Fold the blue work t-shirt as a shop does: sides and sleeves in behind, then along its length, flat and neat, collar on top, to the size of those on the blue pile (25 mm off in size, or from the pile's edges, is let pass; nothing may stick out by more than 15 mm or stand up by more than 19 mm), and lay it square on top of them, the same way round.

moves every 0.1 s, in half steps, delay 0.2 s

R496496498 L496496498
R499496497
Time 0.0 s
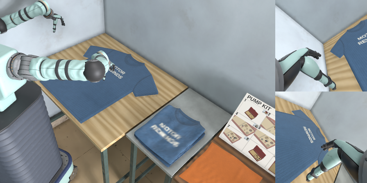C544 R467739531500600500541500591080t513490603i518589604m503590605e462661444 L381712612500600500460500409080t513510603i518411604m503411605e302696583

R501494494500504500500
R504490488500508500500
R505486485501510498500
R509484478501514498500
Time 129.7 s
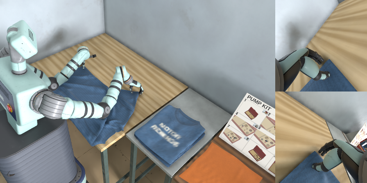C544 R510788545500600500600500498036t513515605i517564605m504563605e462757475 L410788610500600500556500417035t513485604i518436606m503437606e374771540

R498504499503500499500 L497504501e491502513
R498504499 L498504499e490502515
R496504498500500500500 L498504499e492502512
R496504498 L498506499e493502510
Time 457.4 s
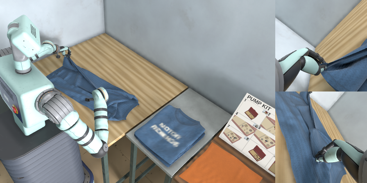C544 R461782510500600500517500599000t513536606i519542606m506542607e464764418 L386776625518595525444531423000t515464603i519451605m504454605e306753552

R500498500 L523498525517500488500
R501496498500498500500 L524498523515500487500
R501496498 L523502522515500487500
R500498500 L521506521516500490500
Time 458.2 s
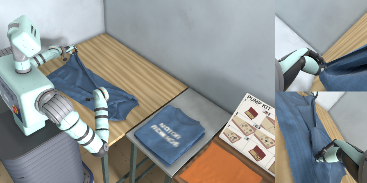C544 R461782511500600500516500599000t513536606i519542606m506542607e464764419 L396779636533583545451556433000t515464603i519451605m504454605e318760550

L510508507506500496500
L507502504504500497500
L504500502504500497500
hold
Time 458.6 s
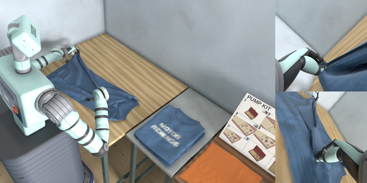C544 R461782511500600500516500599000t513536606i519542606m506542607e464764419 L399781639536580549453561436000t515464603i519452605m504455605e321761550

hold
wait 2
L499498497
L498500495
L496504489503500499500
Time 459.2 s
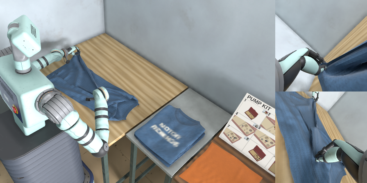C544 R461782511500600500516500599000t513536606i519542606m506542607e464764419 L399781639536579549453561437000t515464603i519452605m504455605e322762549

L495506487504498497500
L493504483504498495500
L492502480504500495500
L489498477504500497500
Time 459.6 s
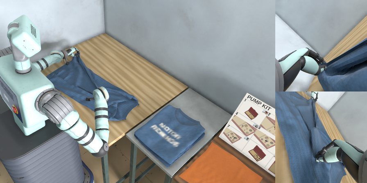C544 R461782511500600500516500599000t513536606i519542606m506542607e464764419 L398783637537578551454563437000t515464603i519452605m504455605e322763547

L486494475504500497500
L481492475504500497500
L482490478504500497500
L484492479
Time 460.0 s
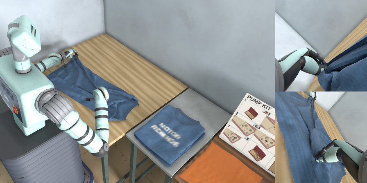C544 R461782511500600500516500599000t513536606i519542606m506542607e464764419 L396783632539575553456566439000t515464603i519452605m504455605e320765541

L485492481
L487492485
L488494488
L492494489
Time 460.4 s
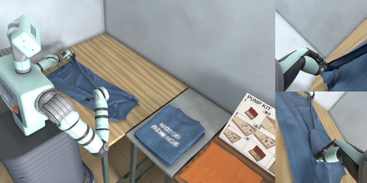C544 R461782511500600500516500599000t513536606i519542606m506542607e464764419 L392782628539574554456567440000t515464603i519451605m504455605e315766536

L495494493
hold
hold
hold
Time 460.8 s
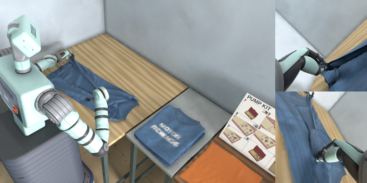C544 R461782511500600500516500599000t513536606i519542606m506542607e464764419 L390781626540574554456567440000t515464603i519451605m504455605e314766535

L497494496
L495494493
L491492487
L486488482
L482488478
L478490476
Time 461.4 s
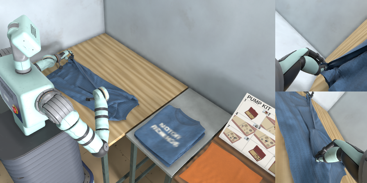C544 R461782511500600500516500599000t513536606i519542606m506542607e464764419 L389780625540574554456567440000t515464603i519451605m504455605e312766533

L477492473
L477494471
L475500470499500502500
L476504472
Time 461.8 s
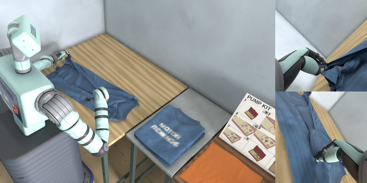C544 R461782511500600500516500599000t513536606i519542606m506542607e464764419 L385779620539574554456567440000t515464603i519451605m504455605e308765529

L477506473499500502500
L479508474496500503500
L482508478
L486508484
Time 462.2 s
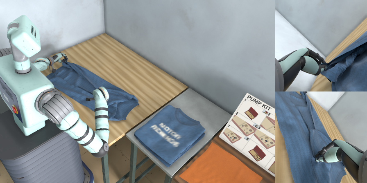C544 R461782511500600500516500599000t513536606i519542606m506542607e464764419 L379780613538576553455566439000t515464603i519451605m504455605e302764521

L490506488
L493502492
hold
L499498497
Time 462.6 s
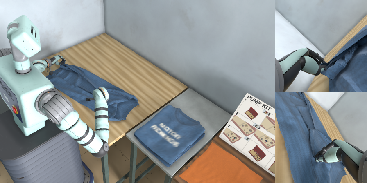C544 R461782511500600500516500599000t513536606i519542606m506542607e464764419 L376783610538576552455565438000t515464603i519451605m504455605e300763518

hold
hold
L499494497499502502500
L497492496499506502500
L497488496497510501500
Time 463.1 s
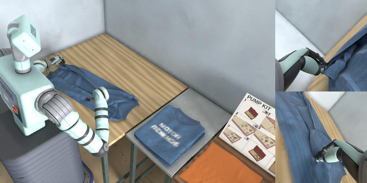C544 R461782511500600500516500599000t513536606i519542606m506542607e464764419 L376783610538576552455565438000t515464603i519451605m504455605e300763518

L495484496497512501500
L494480495496516503500
L493478492496520503500
L491478491496524503500
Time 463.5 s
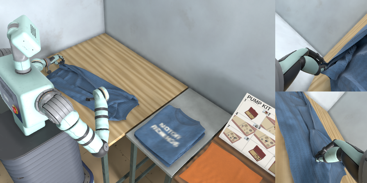C544 R461782511500600500516500599000t513536606i519542606m506542607e464764419 L376780609541578548449563441000t515464603i519451605m504455605e292755525

L494476490496526505500
L492478489495528506500
L490480488495528506500
L490482488497526505500
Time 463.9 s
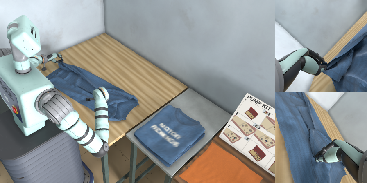C544 R461782511500600500516500599000t513536606i519542606m506542607e464764419 L374776607546581537437559450000t515464603i519452605m504455605e281736539

L493484488496526507500
L493486488496524507500
L493488488496520507500
L493490488497518505500
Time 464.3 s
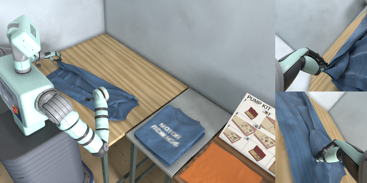C544 R461782511500600500516500599000t513536606i519542606m506542607e464764419 L372773605548584525425554462000t515464603i519452605m504455605e279715551

L494492490498516504500
L495494493498510504500
L498494495499506502500
hold
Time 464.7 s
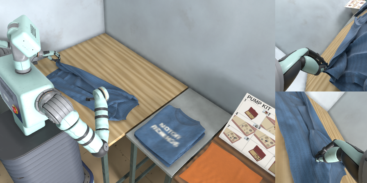C544 R461782511500600500516500599000t513536606i519542606m506542607e464764419 L371772603548586518419551470000t515464603i519452605m504455605e281706556

hold
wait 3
L500496496
L500496491
L503496486500502500500
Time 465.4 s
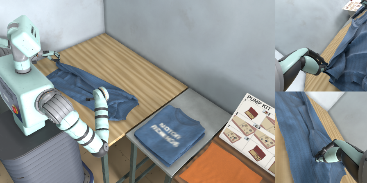C544 R461782511500600500516500599000t513536606i519542606m506542607e464764419 L371772602547587516418550472000t515464603i519452605m504455605e282703557

L504494482
L503494479500502500500
L503494477500504500500
L503496475500504500500
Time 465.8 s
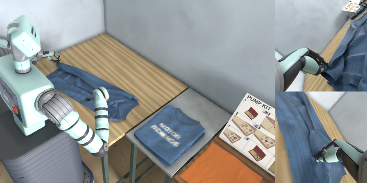C544 R461782511500600500516500599000t513536606i519542606m506542607e464764419 L371772599548587515418550473000t515464603i519452605m504455605e281704555

L505496476500504500500
L504494478
L503494479500502500500
L503496486
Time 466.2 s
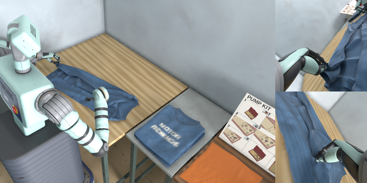C544 R461782511500600500516500599000t513536606i519542606m506542607e464764419 L372771594548587514417550475000t515464603i519452605m504455605e279704554

L501498489500502500500
L501496494
hold
hold
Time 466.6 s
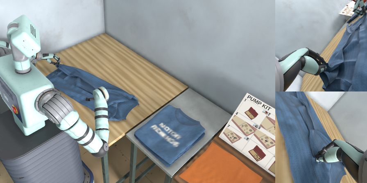C544 R461782511500600500516500599000t513536606i519542606m506542607e464764419 L373771592548587513417550476000t515464603i519452605m504455605e279704554

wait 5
L501492498
L502486501499498502500
L505478504498496504500
L508468506500494504500
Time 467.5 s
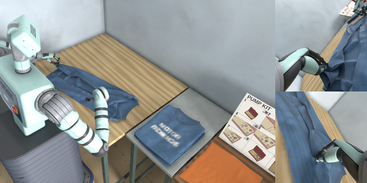C544 R461782511500600500516500599000t513536606i519542606m506542607e464764419 L373770592548587513416549476000t515464603i519452605m504455605e279704554

R501498498 L510462512499492506500
L511460514499490506500
L514462518499488506500
L517464520496488507500
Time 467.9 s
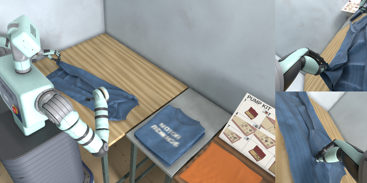C544 R461782511500600500516500599000t513536606i519542606m506542607e464764419 L375763595542589515416545470000t515464603i519452605m504455605e280698555

L518468522496486507500
L519472525498484508500
L519478525499486506500
L518482522497486505500
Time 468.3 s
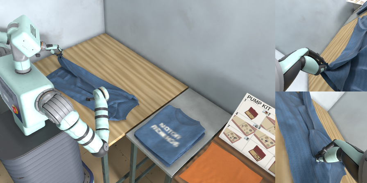C544 R461782511500600500516500599000t513536606i519542606m506542607e464764419 L378757600536592516417540461000t515464603i519452605m504455605e282696557

L515486519497488505500
L512490517498490504500
L510492512499494502500
L506494505501496503500
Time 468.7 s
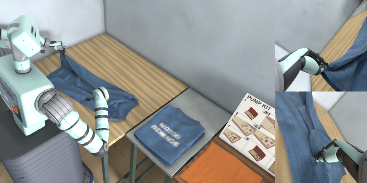C544 R461782511500600500516500599000t513536606i519542606m506542607e464764419 L382755606531594518419535453000t515464603i519452605m504455605e285696561

hold
hold
hold
hold
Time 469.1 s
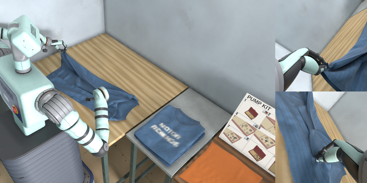C544 R461782511500600500516500599000t513536606i519542606m506542607e464764419 L383754607529594518420534450000t515464603i519452605m504455605e287697563

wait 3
L502498501501500498500
L505502503
L507508508501498498500
L512512512502496496500
